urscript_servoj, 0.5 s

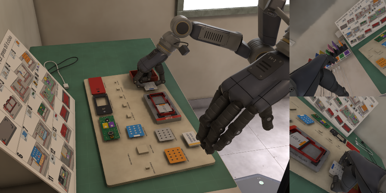R joints 42 4 -26 102 12 -71 -17, 461 -279 814, -2 0 -100, 100 1 -2, 24, tips 16 20 107, 17 73 108, 6 44 70, -10 40 62, -21 39 56. L joints 26 40 -15 114 18 -115 2, 477 260 1049, 0 0 -100, -100 0 0, 96, tips 15 12 123, 21 -106 124, 4 -106 125, -13 -107 122, -28 -104 102. Torso joints 605. Base. Camera 720 571 1350, -23 -81 -54, -96 27 0
servoj([0.7310, 0.0646, -0.4471, 1.7824, 0.2033, -1.2321, -0.2940]) # right
rq_move(192) # right
set_thumb([0.016, 0.020, 0.107]) # right
set_index([0.017, 0.073, 0.108]) # right
set_middle([0.006, 0.044, 0.070]) # right
set_ring([-0.010, 0.040, 0.062]) # right
set_little([-0.021, 0.039, 0.056]) # right
servoj([0.4451, 0.7016, -0.2566, 1.9973, 0.3123, -2.0120, 0.0415]) # left
rq_move(0) # left
set_thumb([0.015, 0.012, 0.123]) # left
set_index([0.021, -0.106, 0.124]) # left
set_middle([0.004, -0.106, 0.125]) # left
set_ring([-0.013, -0.107, 0.122]) # left
set_little([-0.028, -0.104, 0.102]) # left
set_torso([0.605])
set_base([0.000, 0.000, 0.0000])

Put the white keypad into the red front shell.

servoj([0.7283, 0.0701, -0.4473, 1.7973, 0.2023, -1.2508, -0.2864]) # right
rq_move(203) # right
set_thumb([0.016, 0.022, 0.106]) # right
set_index([0.017, 0.070, 0.107]) # right
set_middle([0.006, 0.044, 0.068]) # right
set_ring([-0.010, 0.041, 0.061]) # right
set_little([-0.021, 0.040, 0.055]) # right
set_base([0.000, 0.000, 0.0002])
